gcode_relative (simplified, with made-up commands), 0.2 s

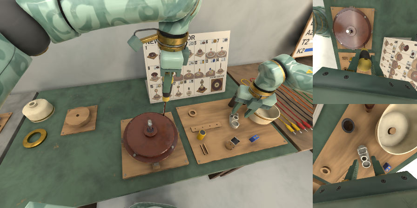R 509 -311 64, 1 0 -100, -30 -95 0, 39. L 462 7 234, 1 4 -100, 99 10 1, 31. Base. Head 6 50. Camera 162 7 495, 64 6 -77, 10 -100 0

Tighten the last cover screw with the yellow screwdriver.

T2 G91 G1 X0.7 Y-0.5 Z-0.1 A-0.6 B0.1 C-22.6 S21.5
